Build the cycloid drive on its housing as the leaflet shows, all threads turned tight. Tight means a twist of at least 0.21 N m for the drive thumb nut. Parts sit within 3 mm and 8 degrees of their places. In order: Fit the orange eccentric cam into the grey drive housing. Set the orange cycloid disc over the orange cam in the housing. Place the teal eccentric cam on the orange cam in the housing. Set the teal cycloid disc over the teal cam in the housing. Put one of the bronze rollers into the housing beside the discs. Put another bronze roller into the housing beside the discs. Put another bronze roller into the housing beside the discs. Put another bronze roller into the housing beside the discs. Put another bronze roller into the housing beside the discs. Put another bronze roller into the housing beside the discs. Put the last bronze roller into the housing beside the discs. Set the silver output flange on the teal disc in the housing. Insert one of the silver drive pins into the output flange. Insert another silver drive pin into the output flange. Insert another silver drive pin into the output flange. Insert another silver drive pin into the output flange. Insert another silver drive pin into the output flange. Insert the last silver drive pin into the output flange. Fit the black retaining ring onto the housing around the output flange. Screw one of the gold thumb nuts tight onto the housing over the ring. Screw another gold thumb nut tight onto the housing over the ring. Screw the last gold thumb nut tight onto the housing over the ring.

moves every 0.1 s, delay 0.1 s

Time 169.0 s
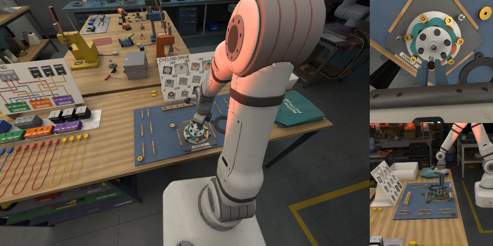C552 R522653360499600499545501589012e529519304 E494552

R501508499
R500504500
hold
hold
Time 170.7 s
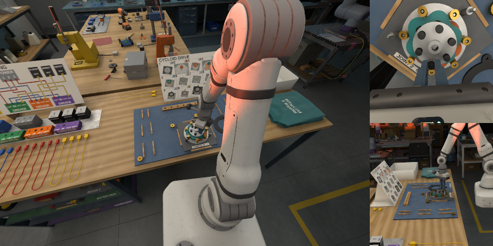C552 R523661358500600499545501590012e529522311 E494552

R500507499
hold
R500501500
hold
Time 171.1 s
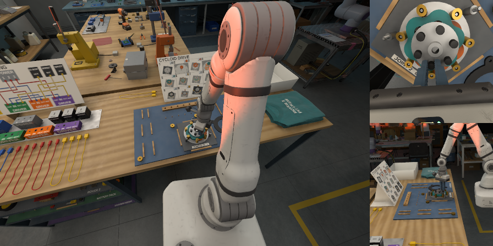C552 R523664359500600500544500590012e528524314 E494552

hold
R500502500500500500510
hold
hold
R500501500
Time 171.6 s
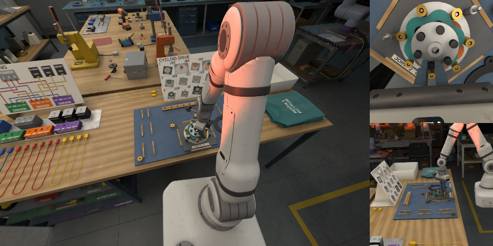C552 R523664359500600499544500590015e528524314 E494552

hold
hold
hold
hold
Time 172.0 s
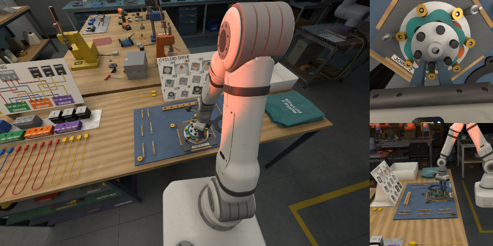C552 R523665358500600499544500590022e528524315 E494552

R500495499
R500490500
R501486500
R504485502500501500500
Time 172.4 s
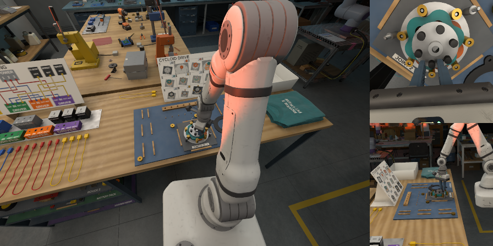C552 R523663358500600499544500590022e529523312 E494552

R515488506500504500500
R527494511500508500500
R541499518500513500500
R550502522500516500500
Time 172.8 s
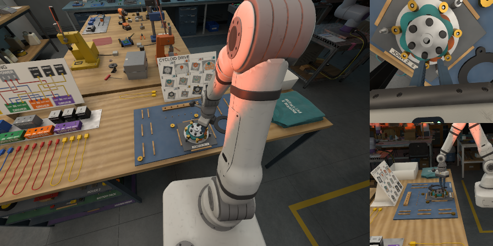C552 R529658361500600500550500587022e532521310 E494552

R551509522500515500500
R545516519500513499500
R531522513500509499500
R517524508500506499500
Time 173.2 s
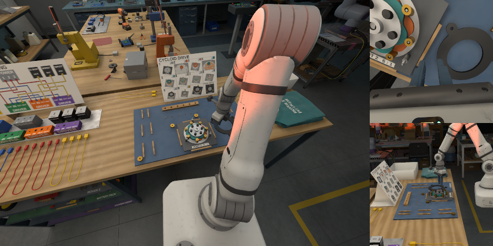C552 R549662370500600499567501574022e541526318 E494552

R507520503
R502513501
hold
hold
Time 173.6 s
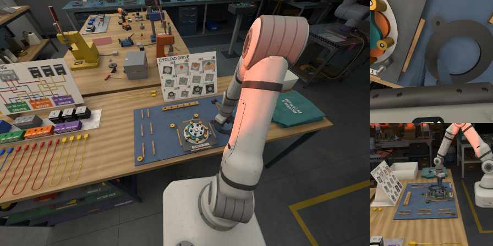C552 R554670372500600499571501570022e545531325 E494552

hold
R500500500500500500512
hold
hold
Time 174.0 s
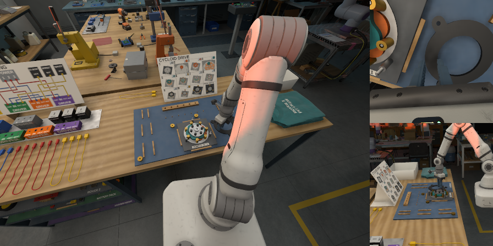C552 R554670372500600499571500570025e545531325 E494552

hold
R500503499
R499508499
R499512499
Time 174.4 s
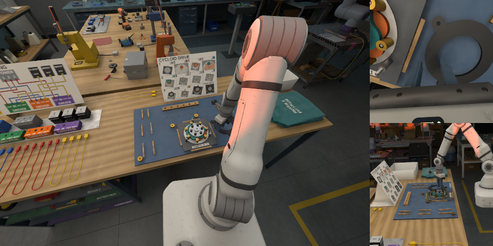C552 R554671372500600499571500570034e545531326 E494552

R500512499
R500508500
hold
hold
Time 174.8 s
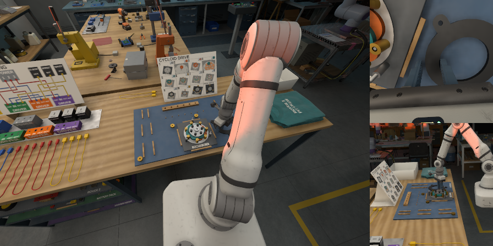C552 R554675371500600499571501570034e545534329 E494552

hold
R500500500501500500466
hold
hold
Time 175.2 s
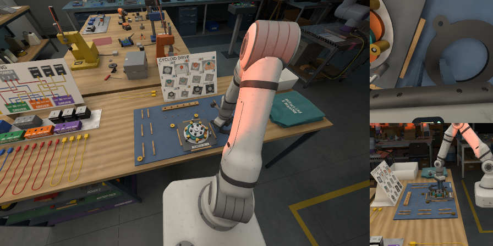C552 R553675372500600500571500570028e545534329 E494552

hold
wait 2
R500495500
R500490500500501500500
R497480499500502500500
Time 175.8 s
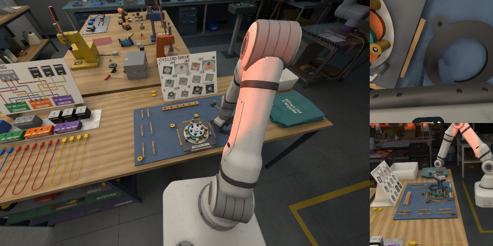C552 R553674371500600500571500570027e545533328 E494552

R492472499500505500500
R479468499500512500500
R466470498500519500500
R453478497500526500500
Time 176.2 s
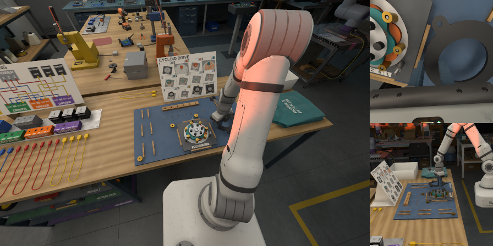C552 R547663371500600500580500560027e541527321 E494552

R446487497500532500500
R442494497500534501500
R441498497500534501500
R444500497500532501500
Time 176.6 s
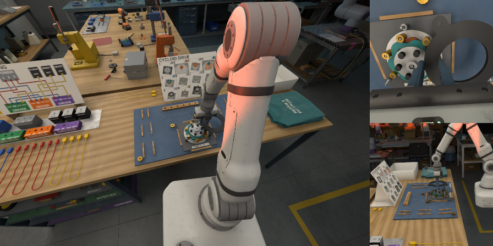C552 R525658370501600500598499518027e531524314 E494552

R448501497500530500500
R460502498500523500500
R473503498500516501500
R486504499500508501500
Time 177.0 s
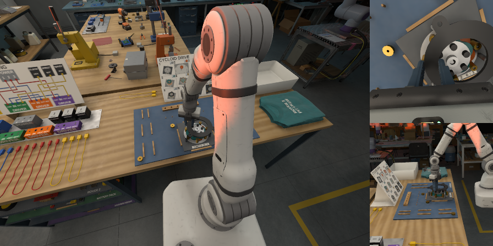C552 R505658369501600499598498479027e521525314 E494552

R495503500500503500500
hold
hold
R501500500
hold
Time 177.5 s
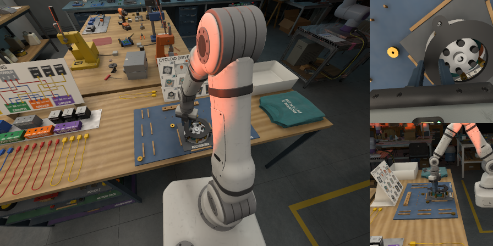C552 R503659368501600499597499474027e519525315 E494552

hold
R500501500
R500503500
R501504500
R501504500
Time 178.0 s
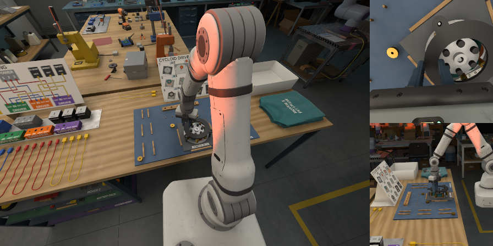C552 R503660368501600499597499474027e519526316 E494552

R500503500
R500502500
hold
hold
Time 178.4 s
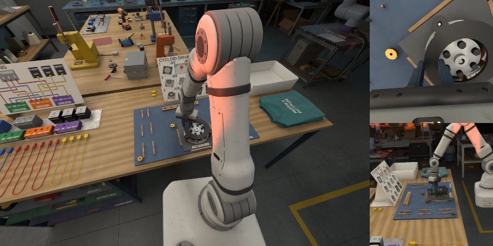C552 R503661369501600499597499474027e519526317 E494552

hold
R500503499
R500507499
R500509500
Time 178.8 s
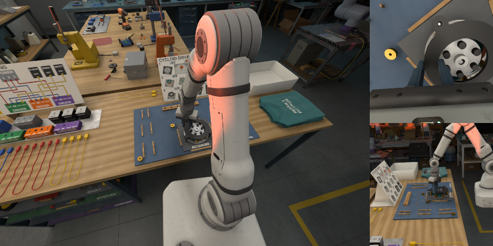C552 R503663368501600499597499474027e519527318 E494552

R500507500
R500504500
hold
hold
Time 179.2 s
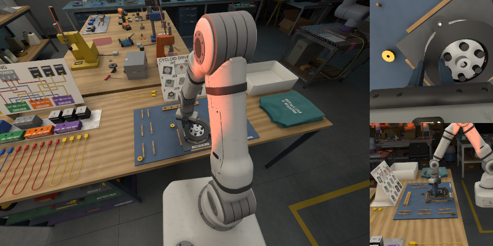C552 R503665369501600499597499474027e518528320 E494552

R500501499501500500510
R500501499501500500506
hold
hold
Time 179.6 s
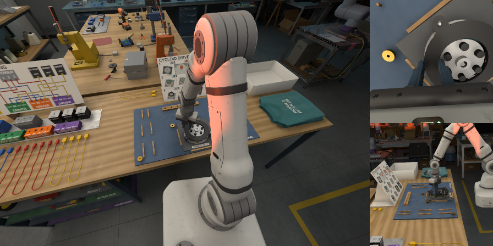C552 R503665368501600500597499474027e518528319 E494552

hold
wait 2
R500501500
hold
hold
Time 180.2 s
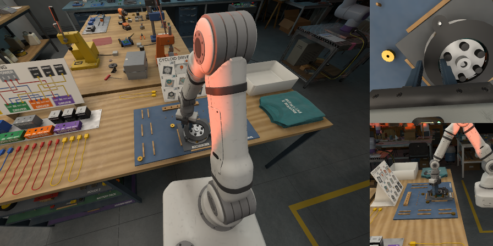C552 R503665368501600500597499474033e518528320 E494552

R500497500
R500493500
R499489500500499500500
R498489501500496500500
R493493504500488500500
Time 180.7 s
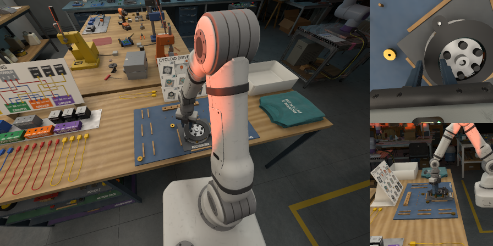C552 R503663368501600500597499475033e518527318 E494552

R487497506500477500500
R480499509499465500500
R475500511499456500500
R473503512500452500500
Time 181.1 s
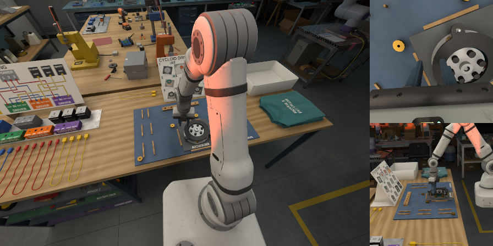C552 R498661371501600500600499507033e516527318 E494552

R472506512500451500500
R474511512500452501500
R476517511500457501500
R483516508500468500500
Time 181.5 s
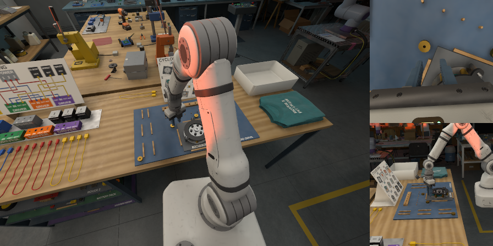C552 R486663376501600500571500571033e510532323 E494552

R489512504500480500500
R495506501500490500500
hold
hold
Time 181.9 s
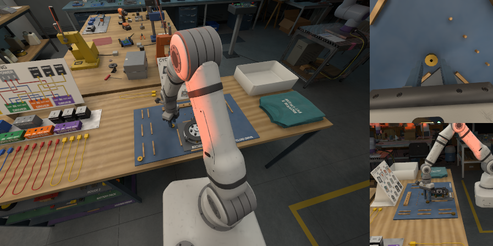C552 R481669378501600499543500590033e506536327 E494552

R500499500
hold
hold
R500500500500500500505
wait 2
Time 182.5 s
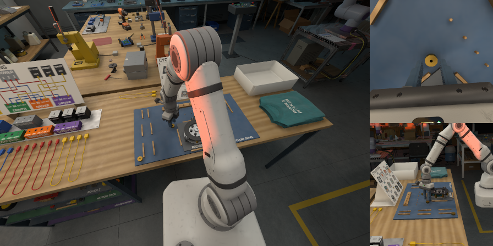C552 R481669378501600499543500590033e506536327 E494552

hold
R500503500501500502500
R500509500502500506500
R501514500502500506500
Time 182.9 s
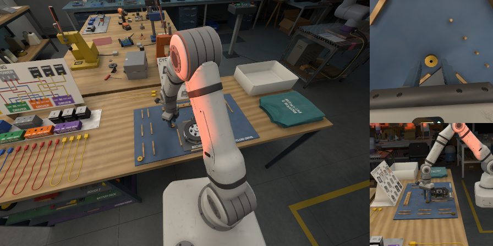C552 R481669378500600500543500590038e506536327 E494552

R501514500
R499510500
hold
hold
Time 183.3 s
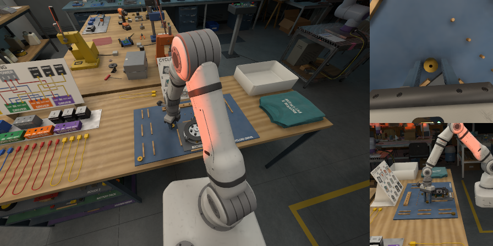C552 R481675378494600501543501590038e506538330 E494552

hold
hold
R500500500500500500462
hold
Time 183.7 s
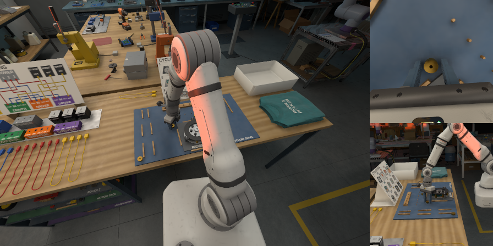C552 R481675378494600502543501590038e506538330 E494552

hold
hold
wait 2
R501496499500499500500
R502490498500496500500
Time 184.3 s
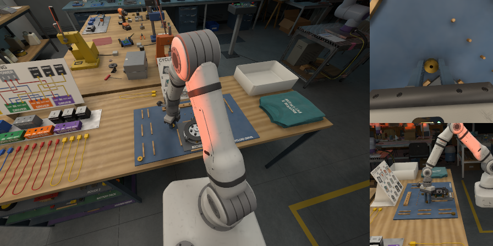C552 R481675378494600502543501590027e506538330 E494552

R504480494500487500500
R508472489500478500500
R512469483501467499500
R515470480501459499500
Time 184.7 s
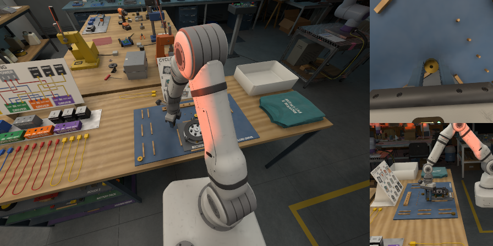C552 R482667376494600501526501597027e509533325 E494552

R516478479500455499500
R516487479500454499500
R516494479501454499500
R516498479502454499500
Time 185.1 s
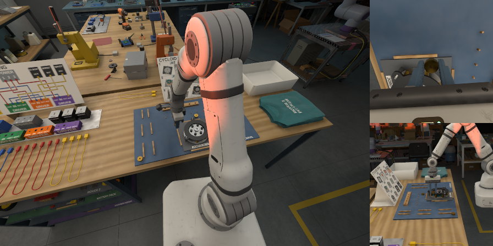C552 R489658367495600498463500593027e515526315 E494552

R516500479502453499500
R516500479501453499500
R516499480501454500500
R516500481501456500500
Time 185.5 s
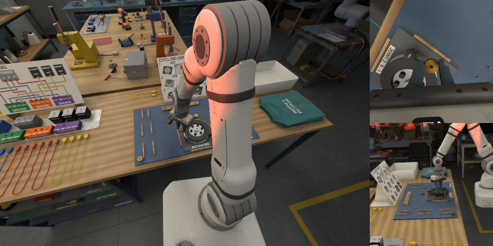C552 R496657358498600497412499548027e518523309 E494552

R514501483501462500500
R510503486501469500500
R506503491500480500500
R503503496500490500500
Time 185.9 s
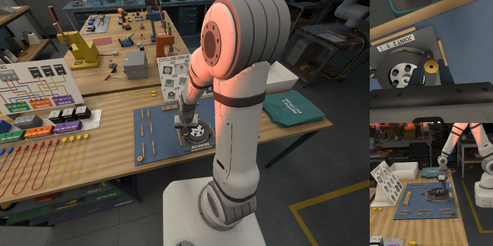C552 R502658351498600498400498493027e520520305 E494552

hold
R500501500
hold
hold
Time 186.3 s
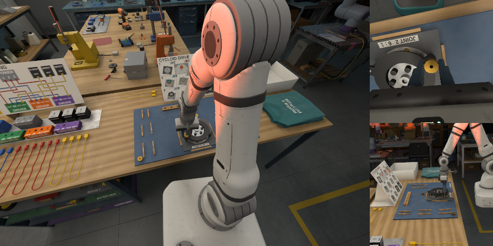C552 R502659350499600498401498484027e521520305 E494552

R500502500
R501504499
R501505499
R500504500
hold
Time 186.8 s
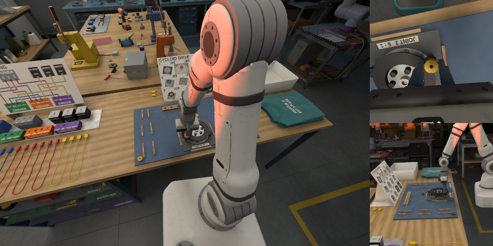C552 R503660350499600497401498484027e520521306 E494552

hold
hold
R500501500500516500500
R500502500500534500500
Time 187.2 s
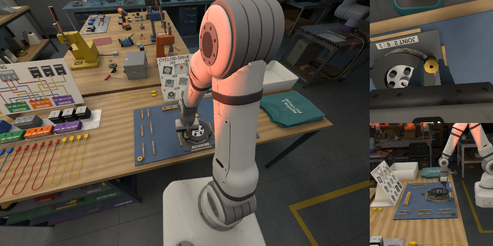C552 R503661350499600498401498485027e520521307 E494552

R500503500500547500500
R500503500500554500500
R500502500500558500500
R500502501500559500500
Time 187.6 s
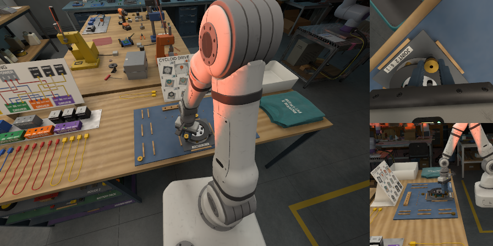C552 R502661350498600499411499546027e520521307 E494552

R500502501500559500500
R500502501500559500500
R501502501500559500500
R501502501500559500500
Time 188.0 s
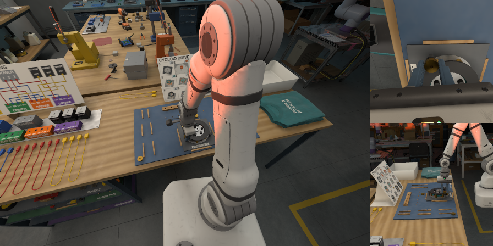C552 R502661350499600501478499598027e520521307 E494552

R501502500500559500500
R501502500500559500500
R501502500500559500500
R501502500500559500500
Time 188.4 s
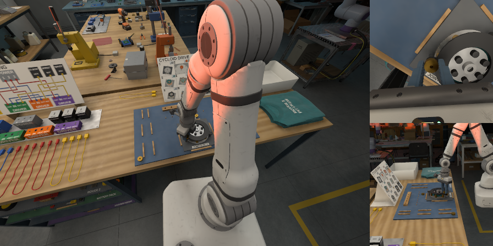C552 R503661350500600502561498579027e519521306 E494552

R501502500500559500500
R501502500500559500500
R501502500500559500500
R501502500500559500500
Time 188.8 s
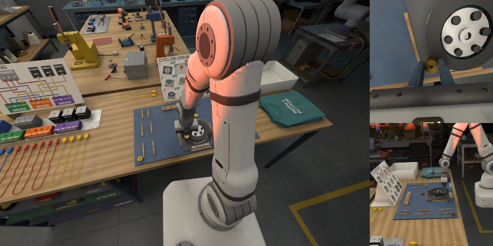C552 R503661350502600501600498505027e519521307 E494552

R501502500500559500500
R501502499500559500500
R501502499500559500500
R500502499500559500500
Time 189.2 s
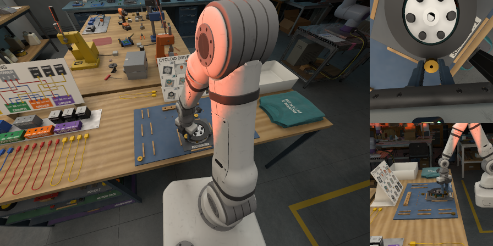C552 R503661350503600499568497427027e518522307 E494552

R500502499500558500500
R500502499500559500500
R500502499500559500500
R500502500500558500500
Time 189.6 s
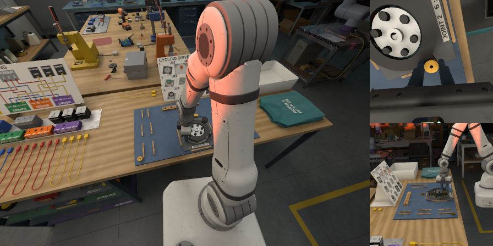C552 R503662350502600497488498401027e519522308 E494552

R500502500500551500500
R500502500500541500500
R500501500500524500500
R500501500500509500500
